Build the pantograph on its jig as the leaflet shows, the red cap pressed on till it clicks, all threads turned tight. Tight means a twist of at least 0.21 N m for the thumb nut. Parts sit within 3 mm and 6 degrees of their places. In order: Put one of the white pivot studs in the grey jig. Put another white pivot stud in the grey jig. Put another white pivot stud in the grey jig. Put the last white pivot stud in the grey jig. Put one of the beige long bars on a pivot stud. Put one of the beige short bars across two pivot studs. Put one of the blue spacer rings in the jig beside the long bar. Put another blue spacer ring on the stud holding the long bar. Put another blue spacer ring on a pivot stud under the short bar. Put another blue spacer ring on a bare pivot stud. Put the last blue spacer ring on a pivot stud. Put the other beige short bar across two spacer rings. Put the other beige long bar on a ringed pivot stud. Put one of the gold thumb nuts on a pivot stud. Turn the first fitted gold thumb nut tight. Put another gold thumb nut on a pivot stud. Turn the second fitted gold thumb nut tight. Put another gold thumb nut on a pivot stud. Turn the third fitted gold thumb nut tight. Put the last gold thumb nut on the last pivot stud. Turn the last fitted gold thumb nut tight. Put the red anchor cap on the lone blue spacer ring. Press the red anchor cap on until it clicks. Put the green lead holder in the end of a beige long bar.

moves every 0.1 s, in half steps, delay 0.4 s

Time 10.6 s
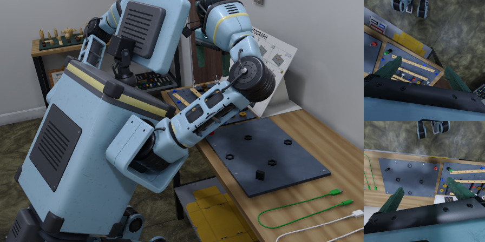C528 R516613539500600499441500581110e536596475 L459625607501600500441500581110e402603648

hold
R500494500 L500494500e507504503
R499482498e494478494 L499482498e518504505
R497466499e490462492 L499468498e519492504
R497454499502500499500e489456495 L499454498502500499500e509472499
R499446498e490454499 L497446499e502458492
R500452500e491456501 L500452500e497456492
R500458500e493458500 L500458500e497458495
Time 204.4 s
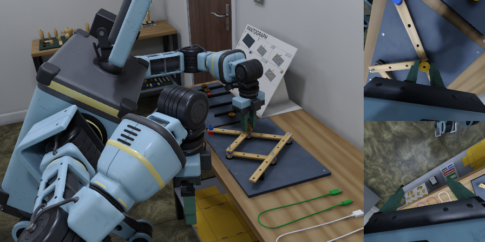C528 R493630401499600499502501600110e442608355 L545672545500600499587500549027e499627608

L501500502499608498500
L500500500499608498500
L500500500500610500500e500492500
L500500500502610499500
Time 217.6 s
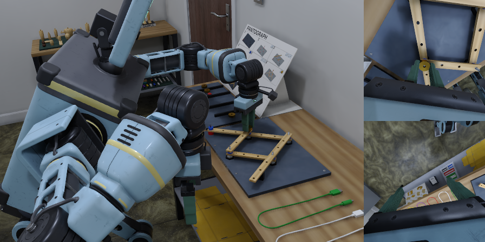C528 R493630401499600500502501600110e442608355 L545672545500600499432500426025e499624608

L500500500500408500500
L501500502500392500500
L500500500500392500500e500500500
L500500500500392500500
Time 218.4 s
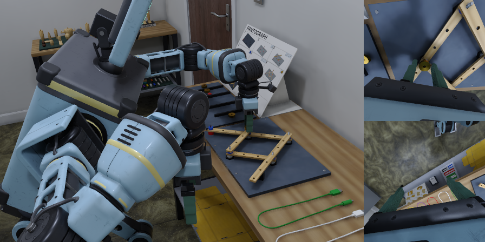C528 R494630401499600499502501600110e442608355 L545672545501600499509499400036e499624608

L500500500501392502500e502502496
L499500498501392502500
L500500500500392500500
L500502500500392500500e500502500
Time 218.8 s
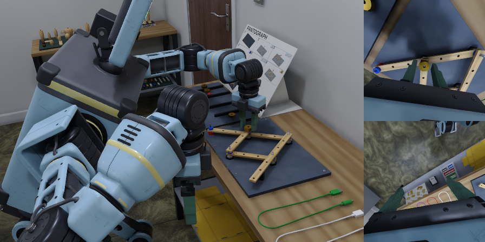C528 R493630401499600500502501600110e442608355 L545672545501600499579498438036e498625608

L500500500500392500500
L500498500500392500500
L500500500500392500500
L500500500500392500500e500502500
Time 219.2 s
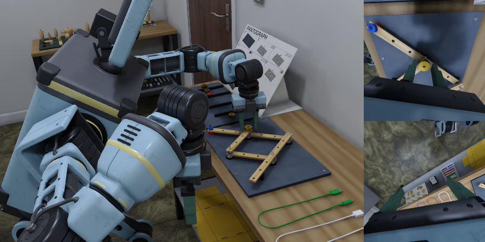C528 R494630401499600500502501600110e442608355 L545672545501600499599499515036e499626608

L500500500500392500500
L500500500500392500500
L500502500500392500500e498504501
L500500500500392500500
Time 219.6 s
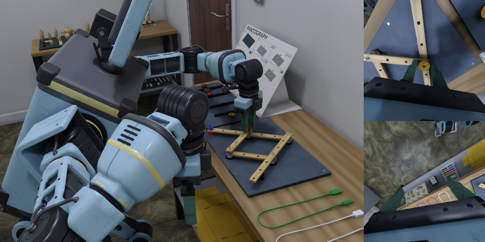C528 R493630401499600499502501600110e442608355 L545672545501600499557500582036e499627608

L500498500500390500500
L500500500500390500500
L500500500500392500500e500502500
L500500500500392500500
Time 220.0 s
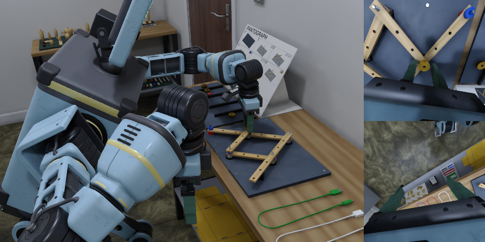C528 R494630401499600500502501600110e442608355 L545672545501600499480501598036e499628608

L500500500500392500500
L500500500500392500500e501506497
L500500500500406500464
L500500500500482500500
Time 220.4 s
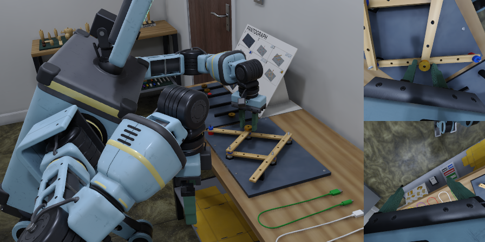C528 R493630401499600499502501600110e442608355 L545672545501600499415501552036e499629607

L500500500500562500500
L500500500500600500500e499490503
L500500500500600500500
L500500500500562500500
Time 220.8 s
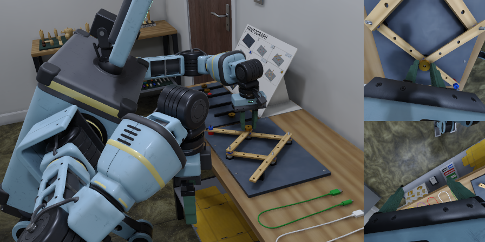C528 R493630401499600500502501600110e442608355 L545672545501600499401500486026e499630607

L500500500500518500500
L500500500500482500500
L500500500500464500500
L500500500500474500500
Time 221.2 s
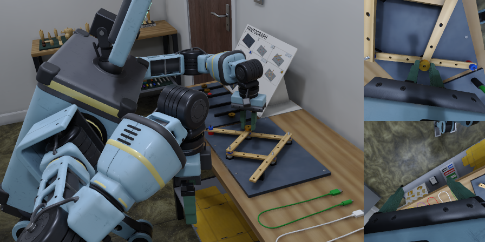C528 R494630401499600500502501600110e442608355 L545672545501600499413501550025e499629607

L500500500500490500500
hold
hold
hold
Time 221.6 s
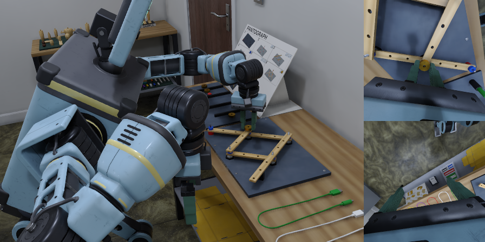C528 R493630401499600499502501600110e442608355 L545672545501600499408501538025e499630607

L500504500
L500508500
L500512500500506500500
L500512500500514500500
L500510500498530501500
L500510500498548501500
L500510500500564500500
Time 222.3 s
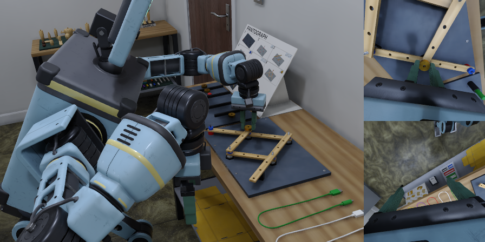C528 R493630401499600500502501600110e442608355 L545672545501600499407501536025e499630607

L500510500500576500500
L500510500501580502500
L500510500501580502500
L500510500500582500500
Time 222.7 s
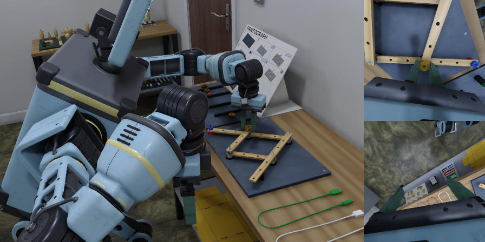C528 R493630401499600500502501600110e442608355 L545672545501600499417501556025e498630607

L500510500498582501500
L500510500500582500500
L500510500500582500500
L500510500501582502500
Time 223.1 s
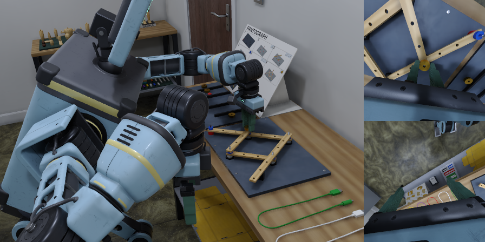C528 R493630401499600500502501600110e442608355 L545672545501600499460501592025e499630607

L499510503501582502500
L498510501500582500500
L498510501500580500500
L500510500501580502500
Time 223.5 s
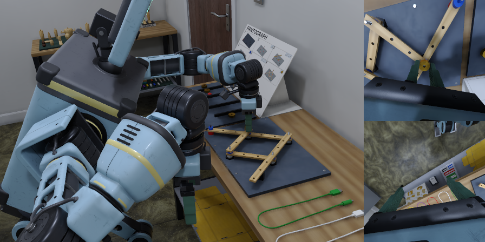C528 R493630401499600500502501600110e442608355 L545672545501600499520501598025e498629607

L501510502501582502500
L501510502500582500500
L499512503500582500500
L499510503500582500500
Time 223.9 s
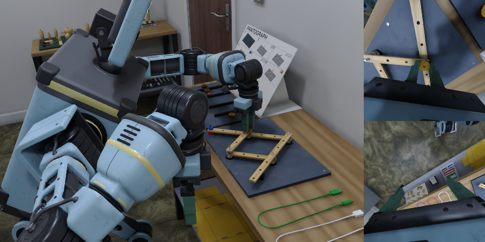C528 R493630401499600500502501600110e442608355 L545672545502600499572500570025e498629607

L501510502500580500500
L501510502500566500500
L501510502500548500500
L501510502502536499500
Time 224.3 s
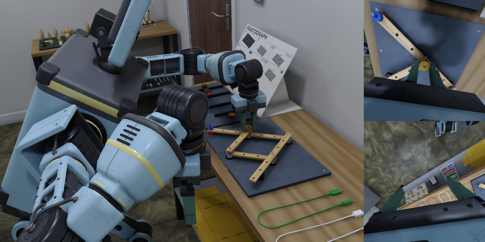C528 R493630401499600500502501600110e442608355 L545672545501600499599499517025e498629607

L501512502502534499500
L501510502500534500500
L501510502500534500500
L501510502500534500500
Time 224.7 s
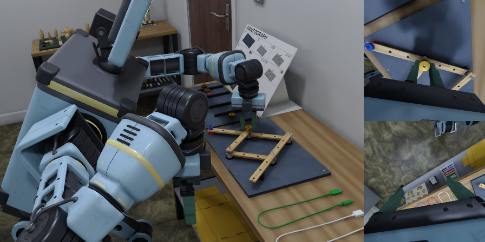C528 R493630401499600500502501600110e442608355 L545672545501600498595499469025e498629608

L501510502500534500500
L501510502500534500500
L501512502500534500500
L501512502500534500500
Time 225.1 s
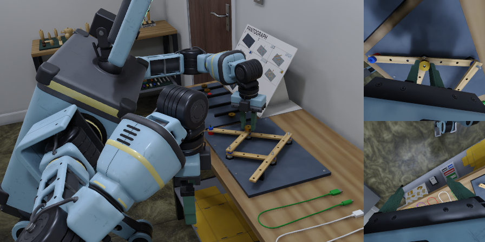C528 R493630401499600500502501600110e442608355 L545672545501600499585498447025e498629608

L501510502500534500500
L501510502500534500500
L501512502500534500500
L500512500500534500500
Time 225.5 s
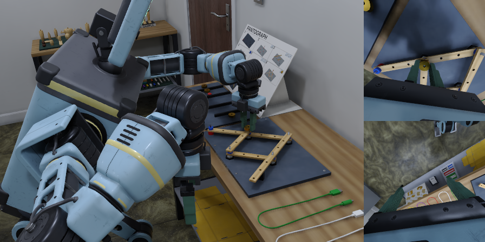C528 R493630401499600500502501600110e442608355 L545672545501600499569498427025e498629608

L501510502500534500500
L501510502500534500500
L501512502500534500500
L500510500500534500500
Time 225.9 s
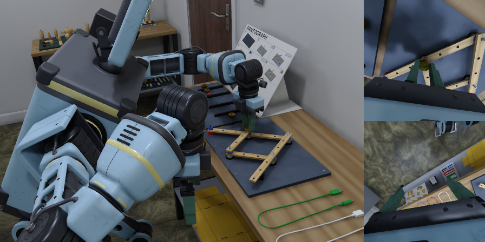C528 R493630401499600500502501600110e442608355 L545672545501600498548498413025e498628608

L500510500500534500500
L500512500500536500500
L501512502500536500500
L501510502500528500500
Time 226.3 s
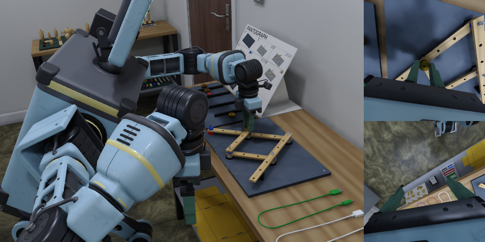C528 R493630401499600500502500600110e442608355 L545672545501600498526498403025e498628608

L501510502500518500500
L500510500500514500500
L500510500500514500500
L500510500501514502500
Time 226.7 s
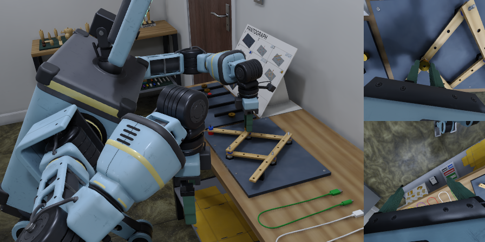C528 R493630401499600500502501600110e442608355 L545672545501600499501499400025e498628608

L501512502501514502500
L501510502500514500500
L501510502500514500500
L500512500500514500500
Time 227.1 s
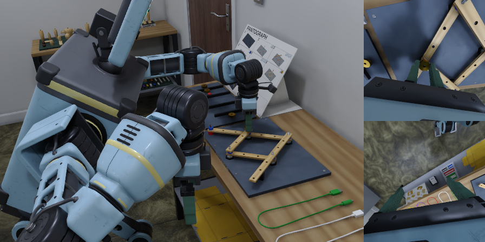C528 R493630401499600500502501600110e442608355 L545672545501600499491499400025e498628608

L500510500500514500500
L500510500500514500500
L500500500500498500500
hold
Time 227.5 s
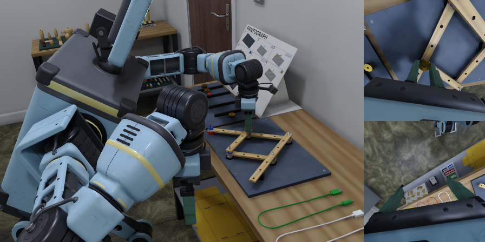C528 R493630401499600500502500600110e442608355 L545672545501600499482499402025e498628608

hold
hold
hold
L502502499500498500510
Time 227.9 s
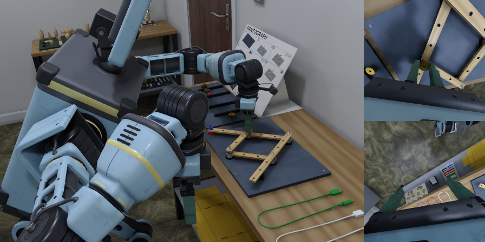C528 R493630401499600500502501600110e442608355 L545672545501600499478499403025e498628608

hold
L500500500
hold
L501500502500492500500
L500500500500456500500
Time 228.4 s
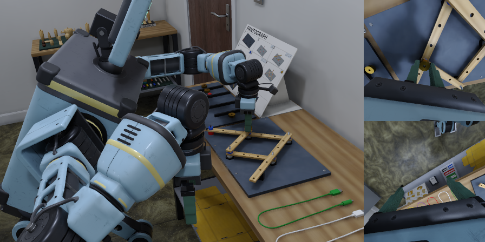C528 R493630401499600499502501600110e442608355 L545672545501600499479499402032e498628608

L500498500500422500500
L499480503500436500500
L498462508500468500500
L495464518500478500500
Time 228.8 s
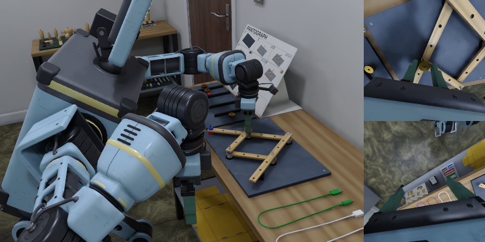C528 R493630401499600499502501600110e442608355 L545672545501600499482499402035e498628608

L493478526500472500500
L495488529500466500500
L494492530501466502500e485490522
L492496532501466502500
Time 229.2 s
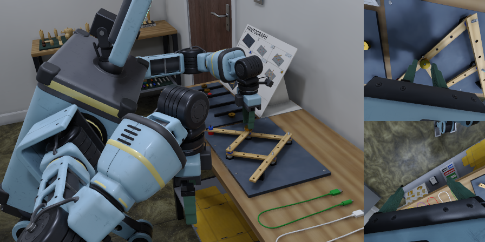C528 R494630401499600500502501600110e442608355 L545668546501600499523498403035e498628608

L492498532500466500500
L492500532500464500500
L494500530500464500500
L494500530500464500500
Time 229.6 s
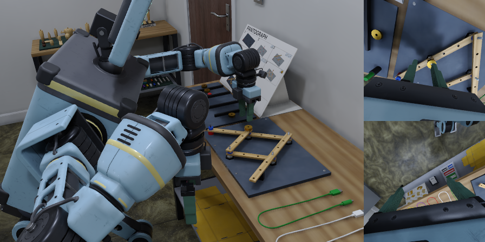C528 R494630401499600500502501600110e442608355 L543665552501600499545499411035e496626612

L492500532500464500503
L493500533500464500500
L493500533501464502500
L492500532501464502500
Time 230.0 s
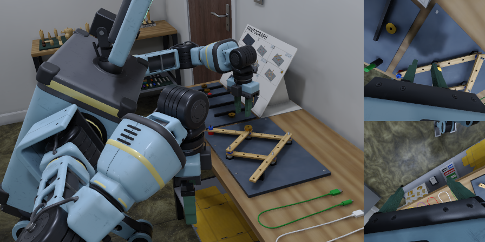C528 R493630401499600500502501600110e442608355 L542664559501600499568499426035e492626617

L492500532500464500500
L492500532500464500500
L492500532500464500500
L492500532502464499500e480494518
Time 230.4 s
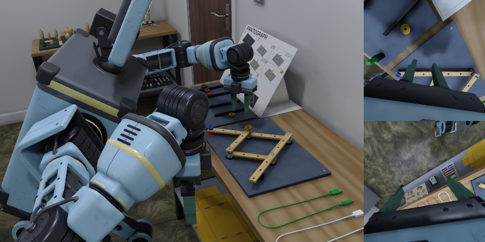C528 R493630401499600500502500600110e442608355 L540664566501600499585499448038e487626621

L493500533502464499500e479490519
L494500530500466500500
L494502530500466500500
L494504530500466500500
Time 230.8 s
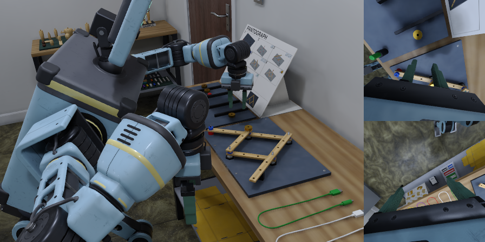C528 R493630401499600500502500600110e442608355 L539664573501600499596499473038e483626626

L493506529500468500500
L493508526500470500500
L493512526500470500500
L495520525500472500500
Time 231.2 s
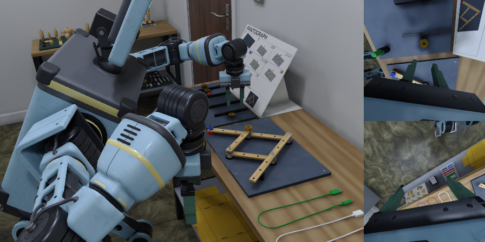C528 R493630401499600500502500600110e442608355 L537665580501600500600499499038e478625629

L495528522500476500500
L497532514500486500500
L499530506500494500500
L498518501
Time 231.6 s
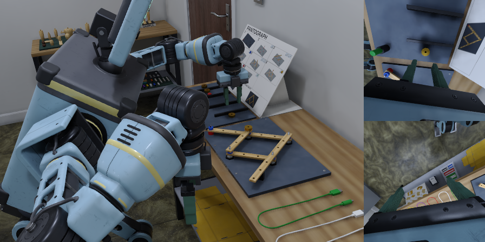C528 R493630401499600500502500600110e442608355 L536666586501600500597499523038e474625632

L500506500
hold
hold
hold
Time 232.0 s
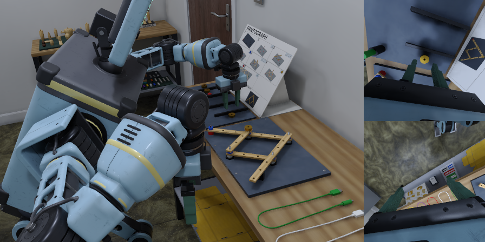C528 R493630401499600500502501600110e442608355 L535673589501600499594499535038e471627634

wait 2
L502514499
L503530501500498500500
L501536502
L500532500
L500524500
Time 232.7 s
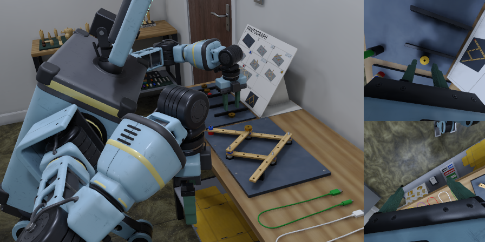C528 R493630401499600500502501600110e442608355 L535674589501600500594499535038e471627634

L500518500
hold
hold
L500500500500500500462
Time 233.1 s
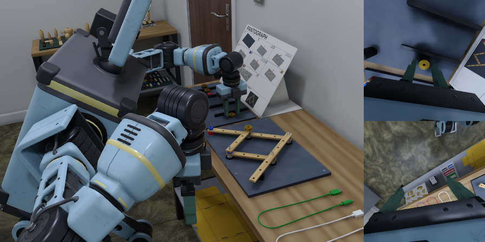C528 R493630401499600499502501600110e442608355 L536681589501600500593499536038e471629634

hold
hold
hold
L500496500
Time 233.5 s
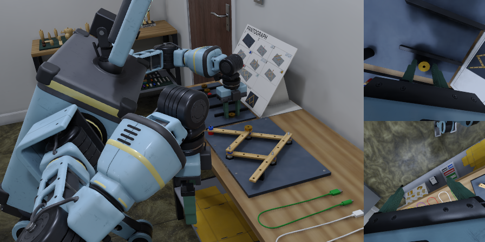C528 R493630401499600499502501600110e442608355 L536682589501600499593499536038e471630633

L500474500
L499448498500498500500e506476501
L499430491500494500500
L498426482500488500500
L499444469500478500500
